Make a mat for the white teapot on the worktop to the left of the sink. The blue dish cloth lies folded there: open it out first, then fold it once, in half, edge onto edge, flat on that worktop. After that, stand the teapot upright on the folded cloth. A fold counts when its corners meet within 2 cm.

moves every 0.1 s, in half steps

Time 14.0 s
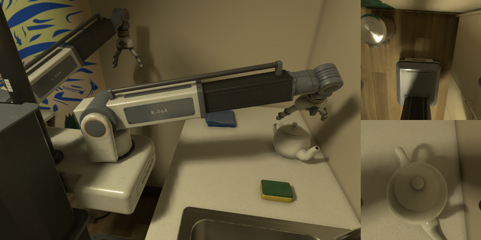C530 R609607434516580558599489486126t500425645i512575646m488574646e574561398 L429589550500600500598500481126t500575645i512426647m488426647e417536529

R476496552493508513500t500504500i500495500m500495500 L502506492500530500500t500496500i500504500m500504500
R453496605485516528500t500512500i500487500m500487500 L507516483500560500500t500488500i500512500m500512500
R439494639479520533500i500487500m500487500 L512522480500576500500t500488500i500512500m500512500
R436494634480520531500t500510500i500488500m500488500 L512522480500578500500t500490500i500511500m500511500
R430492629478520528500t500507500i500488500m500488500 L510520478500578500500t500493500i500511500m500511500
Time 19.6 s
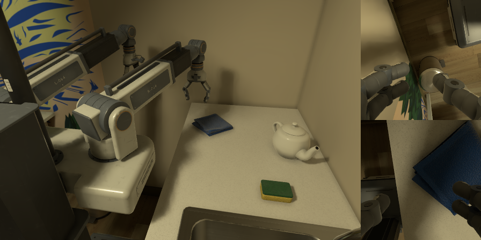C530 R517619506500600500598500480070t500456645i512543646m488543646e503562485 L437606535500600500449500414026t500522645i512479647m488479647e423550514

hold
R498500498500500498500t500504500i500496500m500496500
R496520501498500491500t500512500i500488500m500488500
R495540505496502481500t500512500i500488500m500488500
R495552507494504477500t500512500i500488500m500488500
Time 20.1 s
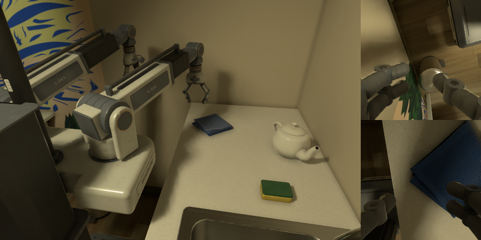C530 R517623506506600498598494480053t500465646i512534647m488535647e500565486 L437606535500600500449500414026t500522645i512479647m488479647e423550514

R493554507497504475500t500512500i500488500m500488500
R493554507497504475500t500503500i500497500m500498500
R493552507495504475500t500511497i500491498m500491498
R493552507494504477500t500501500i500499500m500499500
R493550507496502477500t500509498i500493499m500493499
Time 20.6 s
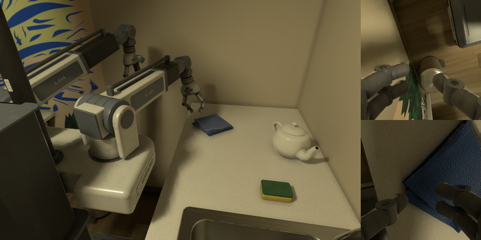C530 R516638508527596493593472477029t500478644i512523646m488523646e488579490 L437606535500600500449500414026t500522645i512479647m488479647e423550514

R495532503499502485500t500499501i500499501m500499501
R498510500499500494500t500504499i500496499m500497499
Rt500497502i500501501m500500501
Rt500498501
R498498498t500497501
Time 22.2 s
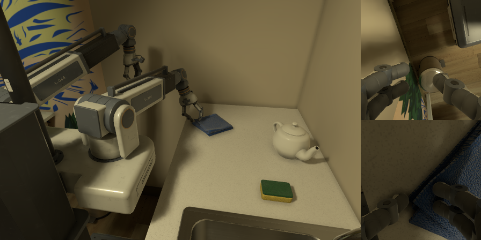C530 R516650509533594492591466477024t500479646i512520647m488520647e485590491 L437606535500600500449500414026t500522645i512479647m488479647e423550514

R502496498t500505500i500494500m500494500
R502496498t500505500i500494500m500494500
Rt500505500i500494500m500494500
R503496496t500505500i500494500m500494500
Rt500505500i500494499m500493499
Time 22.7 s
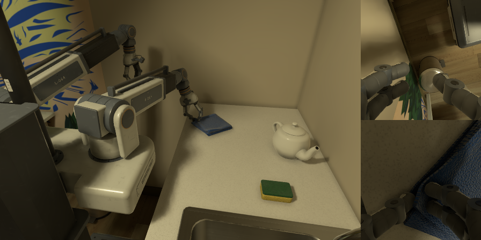C530 R517650508533594492591466477009t500486646i512512647m488512647e486590491 L437606535500600500449500414026t500522645i512479647m488479647e423550514

R502496498t500505500i500494499m500493499
R502498498t500505500i500494500m500494500
Rt500505500i500495500m500494500
R501496496t500505500i500495500m500494500
R502496498t500506499i500493499m500493499
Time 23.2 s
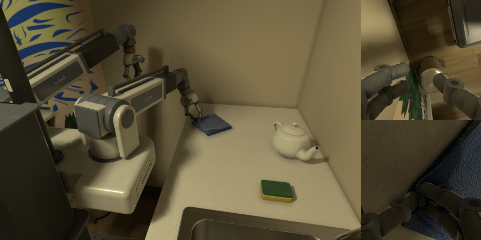C530 R517650508533594492591466477000t500491647i512507648m488507648e486590491 L437606535500600500449500414026t500522645i512479647m488479647e423550514

Rt500503499i500497499m500496499
R500498498t500513494i500490495m500489495
Rt500522489i500483492m500482491
Rt500527484i500479489m500477488
hold
Rm500478488
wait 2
R500478498 L518502493501526496500
R505456497500502500500 L537508489501552494500
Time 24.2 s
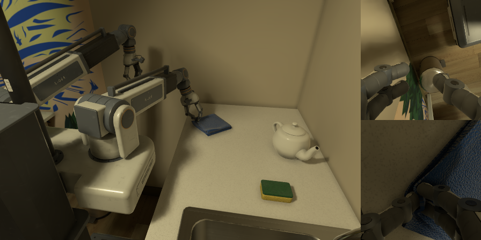C530 R518649508533594492591466477000t500492646i512504647m488505648e487589491 L438606535501600500444501417026t500522645i512479647m488479647e423550514

R509444494502504502500 L554512482502566492500
R516444491503506507500 L563512478502566492500
R527446487504514511500 L583512469502558492500
R538446483507522516500 L603512461501550494500
R545450478508526520500 L617512455501544494500
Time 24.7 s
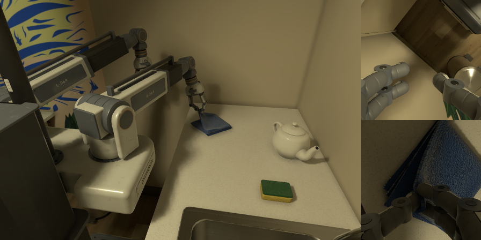C530 R523635506526596492591473467000t500492646i512504647m488505648e495577489 L457610528507600499410506457026t500522645i512479647m488479647e437553510

R549454477510528522500 L617512453501542494500
R554462476510528522500 L615512453501542494500
R557472476510528522500 L613514452502544492500
R558488474508526522500 L608526447502546492500
R558500474508526520500 L602542444502548492500
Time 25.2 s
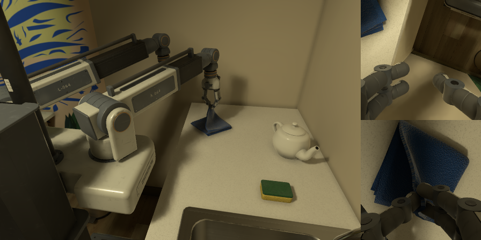C530 R537628500505600497583494445000t500492646i512504647m488505648e517569484 L487615516511599497401511495026t500522645i512479647m488479647e460557502

R556510476507524518500 L595554441503550493500
R556514476507522518500 L587562439503550493500
R553514478507522518500 L583564439504550491500
R551514477507520516500 L578562444502546490500
R531508486506514509500 L550538463501530494500
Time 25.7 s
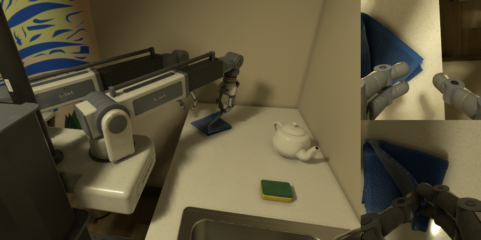C530 R551631495489599504570511429000t500492646i512503647m488505648e538572476 L510631500515599493409516537026t500522645i512479647m488479647e478571491

L517512485
R496496499500500500500
hold
hold
hold
hold
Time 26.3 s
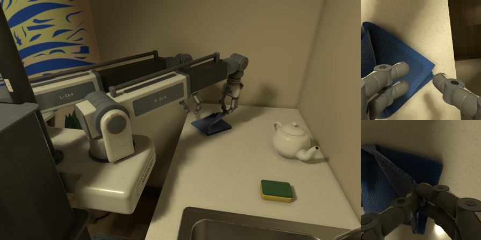C530 R552632494487599505568513428000t500492646i512503647m488505648e541572475 L512633498516599493411517542026t500522645i512479647m488479647e481573490

hold
R496496501
hold
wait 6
L498500500
L506520503500490500500
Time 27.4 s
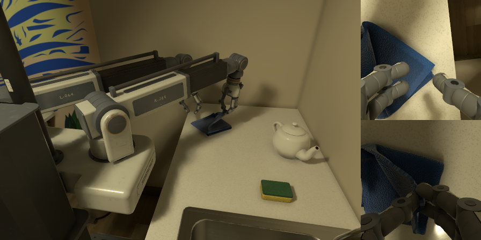C530 R552632494487599505568513428000t500492646i512503647m488505648e540572476 L512633499516598493411517542026t500522645i512479647m488479647e480573490

L513540505500480500500
L519552506500474500500
L519550506500476498500
L511532504500484498500
hold
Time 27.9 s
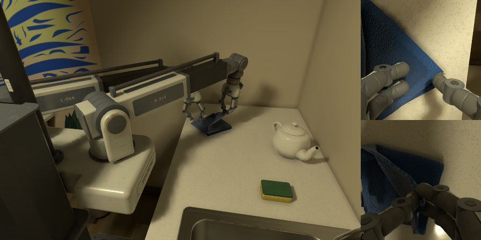C530 R552632494487599505568513428000t500492646i512503647m488505648e540572476 L516644500517598496405517525026t500522645i512479647m488479647e484582490

hold
hold
L498496498
hold
hold
L498496498
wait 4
L498500500
L498508500
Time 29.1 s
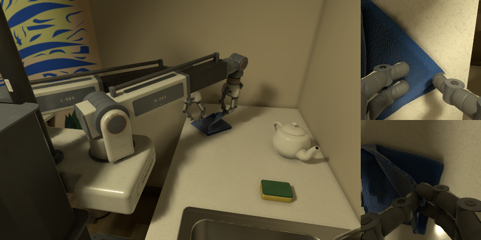C530 R552632494487599505568513428000t500492646i512503647m488505648e540572476 L517645500517598496405518525026t500522645i512479647m488479647e484583490

L498518498
L498522498
L498520498
L498518500
L498516500
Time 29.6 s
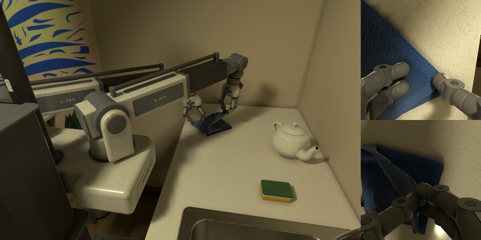C530 R552632494487599505568513428000t500492646i512503647m488505648e540572476 L517650500517598496405518525026t500522645i512479647m488479647e484587490

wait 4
L496498499
hold
hold
hold
L498500500t500496500i500505500m500505500
hold
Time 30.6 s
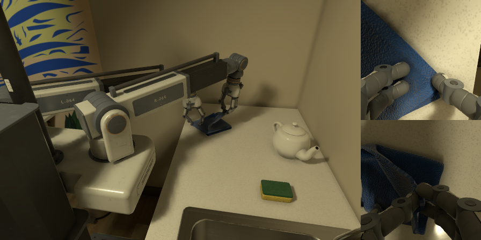C530 R552632494487599505568513428000t500492646i512503647m488505648e540572476 L517652500517598496405518525023t500520645i512481647m488481647e484589490

L498500500t500495500i500505500m500505500
Lt500496500i500505500m500506500
Lt500496500i500505500
Lt500495500i500506500m500506500
Lt500495500i500506499m500506499
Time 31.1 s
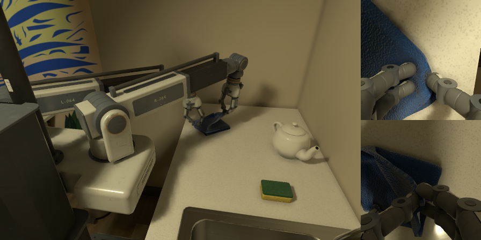C530 R552632494487599505568513428000t500492646i512503647m488505648e540572476 L517652500517598496405518525010t500514645i512487647m488487647e484589490

Lt500495500i500506499m500506499
Lt500495500i500506500m500506500
Lt500495500m500506500
Lt500494500i500506500m500507500
Lt500494499i500507499m500508498
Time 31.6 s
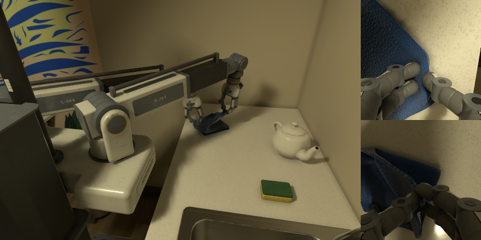C530 R552632494487599505568513428000t500492646i512503647m488505648e540572476 L517651500517598496405518525001t500510647i512492648m488490649e484589490

Lt500497499i500508499m500504498
Lt500496498i500504498m500506498
Lt500487494i500510495m500512495
Lt500478488i500517491m500519491
Lt500473484i500521488m500523488
Lt500474485i500521489
hold
R498492500500502500500 L496494499500496500500
R504464499497512504500 L489460502496478499500
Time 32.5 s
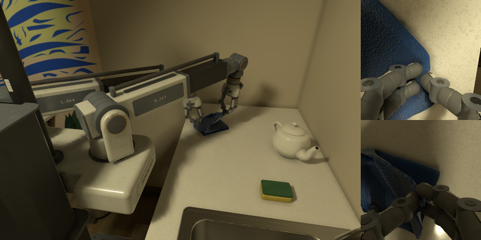C530 R552632494487599505568513428000t500492646i512503647m488505648e540572476 L517651500517598496405518524000t500507646i512494647m488492648e484589490

R513432498494524509500 L485420505492458498500
R518414499494530511500 L482396507491446496500
R520412500494532509500 L482394507491442496500
R522414500497532506500 L484394509491442496500
R524414501498534502500 L486394511488442498500
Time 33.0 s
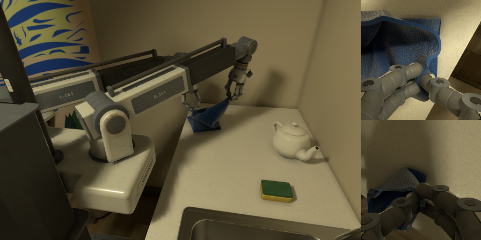C530 R556615494481598504550513414000t500492646i512503647m488505648e549556477 L514631502521598496403520485000t500507645i512494647m488493647e479569491

R526416503500536498500 L488396512488440498500
R526416505501536494500 L489398514489440496500
R527418507503536493500 L489398514489440494500
R529418510506536491500 L491396517489442492500
R533420510508536491500 L494396519490444488500
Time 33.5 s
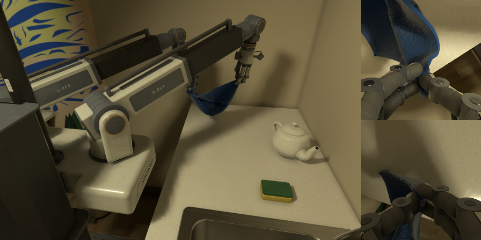C530 R565592497488599511518513403000t500492646i512503647m488505648e552539475 L512602506526596499428519433000t500507645i512494647m488493647e474548493

R532420512510536492500 L498398522491446484500
R535424517510534490500 L500398522491446482500
R537432521513534486500 L503402525492446480500
R545452531519530483500 L515420538499448475500
R546474537522526480500 L524442545508454471500
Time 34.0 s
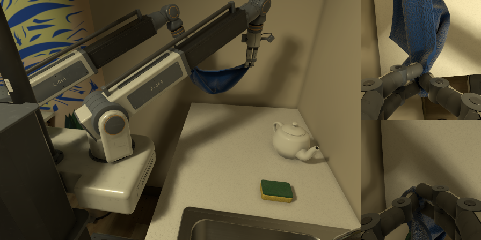C530 R575576502503597523491524403000t500492646i512503646m488505648e555525474 L514578514540591509471522407000t500506645i512494647m488493647e469530494

R532488526517516485500 L518470532508472479500t500476486
R510494510 L506486513
L498496502502498498500
hold
hold
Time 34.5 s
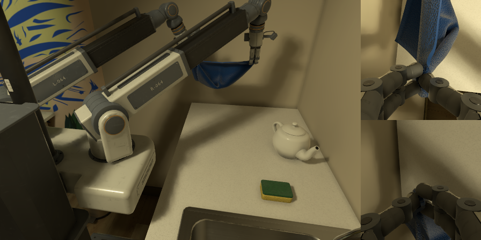C530 R580574506511595530486531406000t500492646i512503646m488505648e554525474 L517575518547587517485527405000t500506645i512494647m488493648e468529494

hold
hold
hold
hold
hold
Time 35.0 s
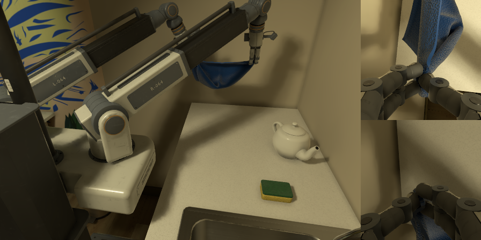C530 R580575506511595530486531406000t500492646i512503646m488505648e554525474 L517575518547587517485527405000t500506645i512494647m488493648e468529494

hold
hold
hold
hold
hold
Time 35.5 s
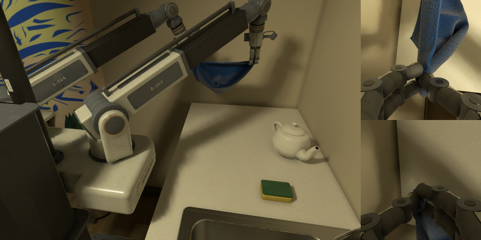C530 R580575506511595530486531406000t500492646i512503646m488505648e554525474 L517575518547587517485527405000t500506645i512494647m488493648e468529494

hold
hold
hold
hold
hold
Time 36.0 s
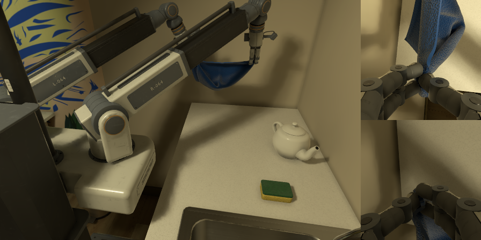C530 R580575506511595530486531406000t500492646i512503646m488505648e554525474 L517575518547587517485527405000t500506645i512494647m488493648e468529494

hold
hold
hold
hold
hold
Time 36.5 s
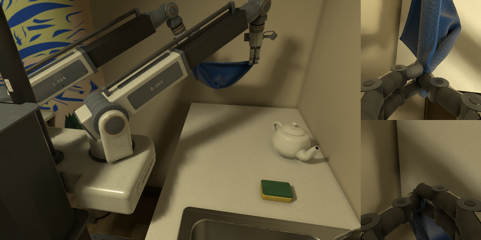C530 R580575506511595530486531406000t500492646i512503646m488505648e554525474 L517575518547587517485527405000t500506645i512494647m488493648e468529494

hold
hold
hold
hold
hold
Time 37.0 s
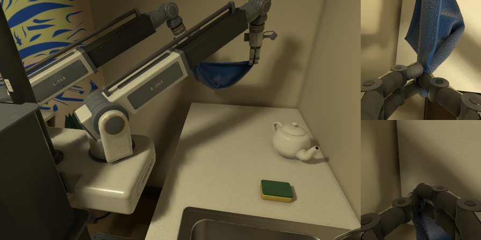C530 R580575506511595530486531406000t500492646i512503646m488505648e554525474 L517575518547587517485527405000t500506645i512494647m488493648e468529494

hold
hold
hold
hold
hold
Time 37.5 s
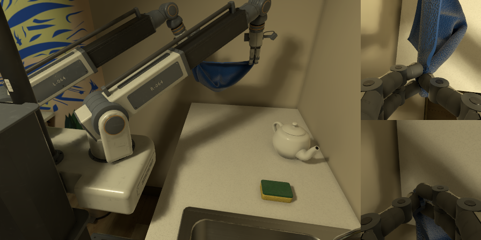C530 R580575506511595530486531406000t500492646i512503646m488505648e554525474 L517575518547587517485527405000t500506645i512494647m488493648e468529494

hold
hold
hold
hold
hold
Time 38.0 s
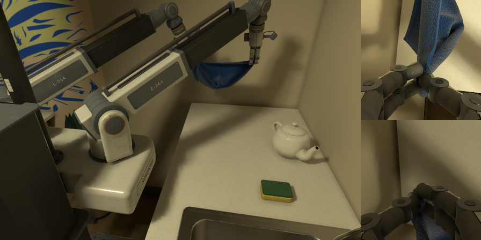C530 R580575506511595530486531406000t500492646i512503646m488505648e554525474 L517575518547587517485527405000t500506645i512494647m488493648e468529494

hold
hold
hold
hold
hold
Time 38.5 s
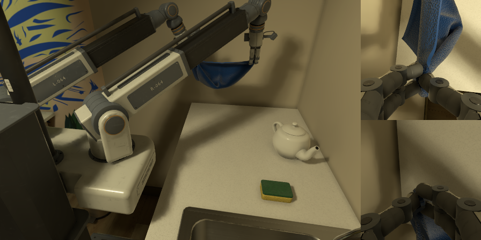C530 R580575506511595530486531406000t500492646i512503646m488505648e554525474 L517575518547587517485527405000t500506645i512494647m488493648e468529494

hold
Lm500493499
hold
Lm500493499
Lm500492499
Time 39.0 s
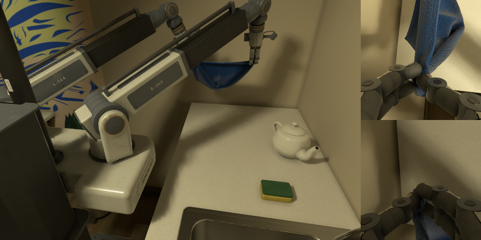C530 R580575506511595530486531406000t500492646i512503646m488505648e554525474 L517575518547587517485527405000t500503644i512492647m488485647e468529494

Lm500491500
Lm500490500
R496496497 Lm500490500
hold
hold
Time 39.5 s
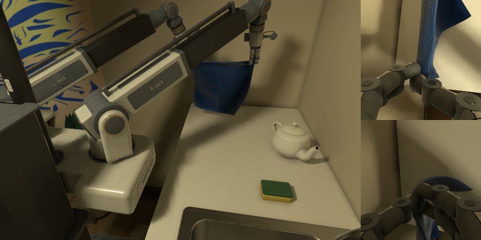C530 R580575506511595530486531406000t500492646i512503646m488505648e554525474 L517575518547587518485527405000t500497641i512491648m488473647e468529494

hold
hold
hold
hold
hold
